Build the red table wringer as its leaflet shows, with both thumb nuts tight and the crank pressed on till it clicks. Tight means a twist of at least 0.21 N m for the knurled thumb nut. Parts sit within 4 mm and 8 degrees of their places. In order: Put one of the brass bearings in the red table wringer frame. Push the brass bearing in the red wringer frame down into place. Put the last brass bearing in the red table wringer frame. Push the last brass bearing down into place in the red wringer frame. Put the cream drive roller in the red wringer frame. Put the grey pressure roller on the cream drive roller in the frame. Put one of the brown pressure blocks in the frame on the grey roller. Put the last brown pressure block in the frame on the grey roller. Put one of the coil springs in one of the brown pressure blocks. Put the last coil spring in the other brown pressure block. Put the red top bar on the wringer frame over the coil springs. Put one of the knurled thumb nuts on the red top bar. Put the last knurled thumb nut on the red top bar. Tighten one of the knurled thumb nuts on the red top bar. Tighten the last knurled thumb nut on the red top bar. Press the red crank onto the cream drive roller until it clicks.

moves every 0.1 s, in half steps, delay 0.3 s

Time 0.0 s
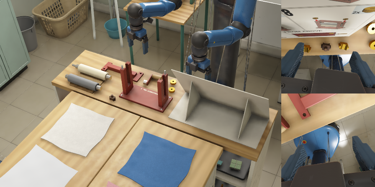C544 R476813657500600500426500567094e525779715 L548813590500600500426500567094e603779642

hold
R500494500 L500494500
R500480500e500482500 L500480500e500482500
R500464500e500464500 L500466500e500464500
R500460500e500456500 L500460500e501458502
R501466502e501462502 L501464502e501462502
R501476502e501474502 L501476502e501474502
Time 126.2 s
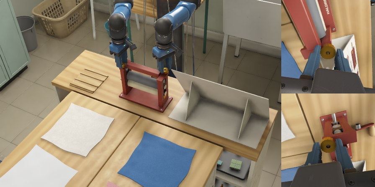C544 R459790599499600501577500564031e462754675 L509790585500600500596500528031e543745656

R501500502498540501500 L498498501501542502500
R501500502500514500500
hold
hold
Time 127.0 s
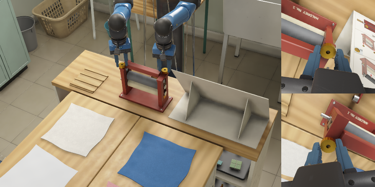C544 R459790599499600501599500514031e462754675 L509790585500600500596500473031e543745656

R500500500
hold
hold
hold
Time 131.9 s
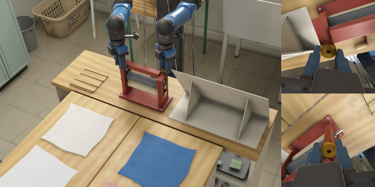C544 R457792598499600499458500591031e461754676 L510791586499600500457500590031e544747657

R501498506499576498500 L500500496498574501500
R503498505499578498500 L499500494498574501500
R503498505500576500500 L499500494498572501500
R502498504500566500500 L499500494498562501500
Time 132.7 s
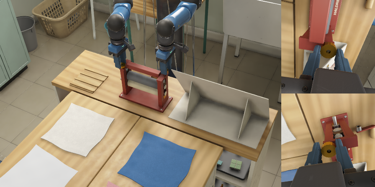C544 R458792600499600501563500577031e461755677 L510791584499600501558500582031e544745655

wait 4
R502496499
hold
hold
R502496499500500500515 L499498498498500501515
R502496499500500500508 L499498498498500501508
hold
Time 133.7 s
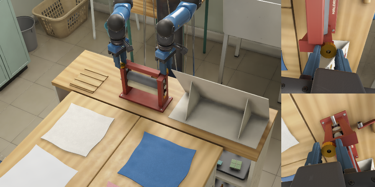C544 R458792600499600501565500576031e461755677 L510791584499600501560500580031e544745656

hold
hold
hold
R498500501
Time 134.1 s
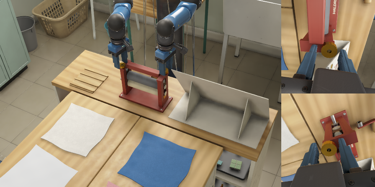C544 R458791600499600501565500576039e461754676 L510791584499600500560501580039e544745655

hold
hold
hold
hold
R500500500499478498500 L503500501501476497500
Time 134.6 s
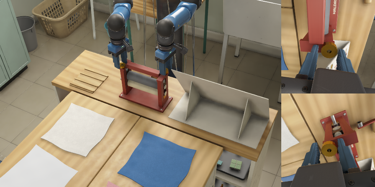C544 R458791600499600501565500576039e461754676 L510791584499600500560501580039e544745656

R499500498499454498500 L504500503501450497500
R499500498500438500500 L503500505500432500500
R500498496500428500500 L503500505500422500500
R500498496500424500500 L501500506502416499500
R500498496500424500500 L501500506500418500500
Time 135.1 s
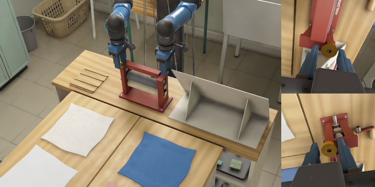C544 R457791599499600500539500592039e461754676 L511792584500600500530500595039e544745656

R500500496500434500500 L500500504500428500500
R501500497500448500500 L497500504500442500500
R502500499500470500500 L497500504500468500500
hold
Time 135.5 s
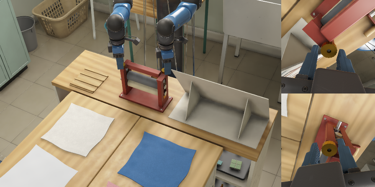C544 R458791598500600500485500599039e461754675 L511792585500600500470500596039e544746657

L500498500
hold
hold
hold
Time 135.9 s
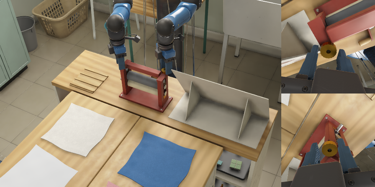C544 R458791598500600500471500596039e461754675 L511792586500600500457500590039e544746657

hold
R499500503
hold
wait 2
R500500500500500500483 L501500502500500500482
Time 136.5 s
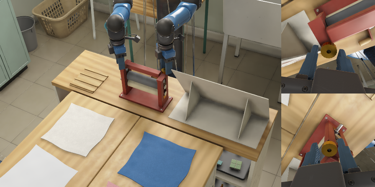C544 R458791598500600500472500596039e461754675 L511792586500600500457500591039e544746657

hold
hold
hold
hold
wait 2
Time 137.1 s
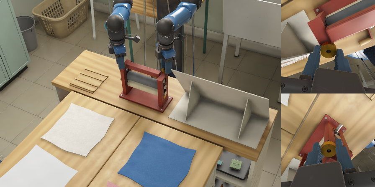C544 R458792598500600500472500596031e461754675 L511792586500600500457500591031e544746657

hold
R500498500498518501500 L499498498500520500500
R501498502498536501500 L501498497500542500500
R501498502500550500500 L500498496500558500500
R502498504499560498500 L500498496500568500500
R502498504499564498500 L502498495500572500500
R502498504500562500500 L502500495498572501500
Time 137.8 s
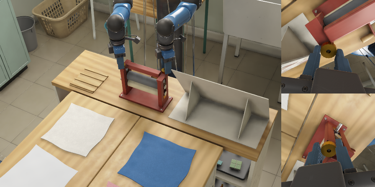C544 R458792599499600500489500599031e461754676 L511792585500600501477499597032e544746657

R502500504498554501500 L502500495498562501500
R502500504498544501500 L500500496500550500500
R499500503500526500500 L499500498500530500500
hold
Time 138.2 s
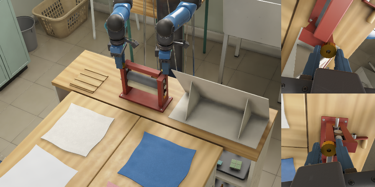C544 R458791599499600500535500594031e461755676 L511792585500600501529500596032e544745656

hold
L500498500500506500500
L499498498500512500500
L499498498500516500500
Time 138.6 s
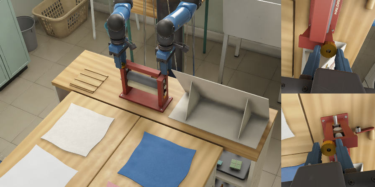C544 R458791599499600499548501588031e461755677 L511792584500600501546499589031e544745656

L499498498500518500500
L499498498498518501500
L497498499498514501500
hold
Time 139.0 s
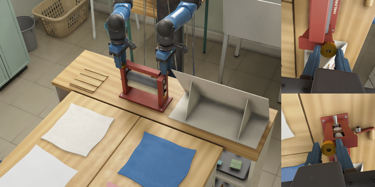C544 R458791599499600499548501587031e461755677 L511792584500600501554499584031e544745655

hold
R499500503500502500515 L498500501500502500514
R499500503500502500512 L498500501500502500512
hold
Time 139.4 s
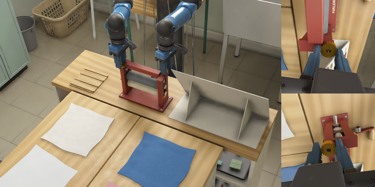C544 R458791599499600499549501587031e461755677 L511792584500600501561500579031e544745655

hold
hold
hold
hold
hold
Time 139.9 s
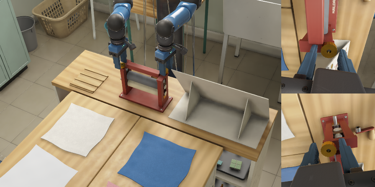C544 R458792600499600499549501587043e461755677 L510792584500600501561500579043e544745655

hold
R500486500500500500505 L501484502
R503472501 L504468503498498501500
R520464506487498502500 L521460507496488506500
R542466513477498502500 L545468516494476510500
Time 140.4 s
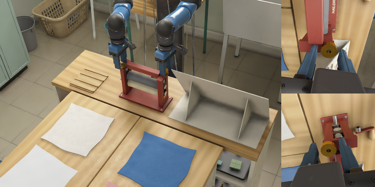C544 R458790600499600500549501587043e461755677 L511790584500600501561500579043e544745655

R565476533475496503497 L571492523495464513500
R584490550479494503500 L588520531499454516500
R588516562495494503500 L591546532503450516500
R580542564508494503507 L584564526509448514500
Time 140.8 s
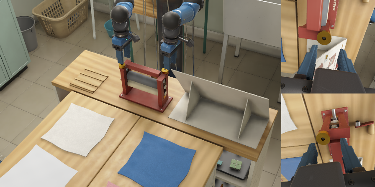C544 R468784604498599484547515587048e465759684 L522785588492600496542507590043e550751660

R568566554513494500500 L576574519512448512500
R561584544514494498500 L570576513512452512500
R556594537514494498500 L560562509509466509500
R553596536512494497500 L547542506504480505500
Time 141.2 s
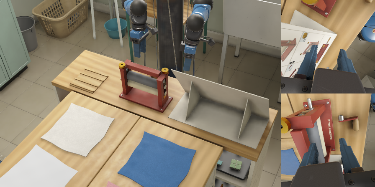C544 R484792616496599487543513589045e470764696 L539797593483599497508505600043e562759671

R548594535510496497500 L527522505503490501500
R541590529510496497500 L508506503
R525578519 L501500502500500500500
R511562510
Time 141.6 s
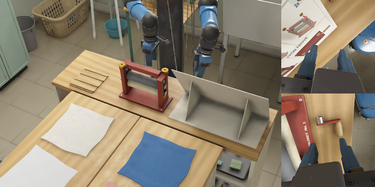C544 R496813624498600497540504592045e471766701 L549808594479598498489500599043e567761674

R504542503502500499500
R501524502
R500510500
hold
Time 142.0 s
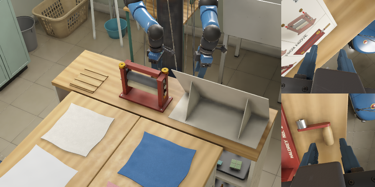C544 R500828627499600500539500592045e472766702 L549808594479598498489500599043e567761674

L500498500
hold
hold
hold
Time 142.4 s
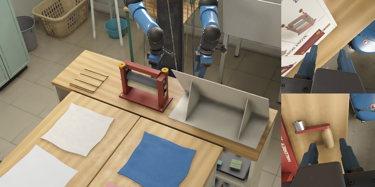C544 R500829627499600500539500592045e472766702 L549808594479598498489500599043e567761674

R500508500
R500516500499500498500
R500520500
R499524498
R499526498
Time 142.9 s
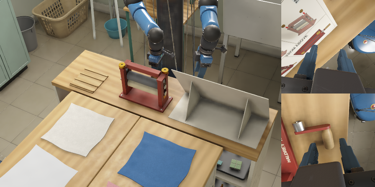C544 R500831627500600500539500592045e472766702 L549808594479598498489499599043e567761674

R500526500
R500524500
R500518500
R500508500
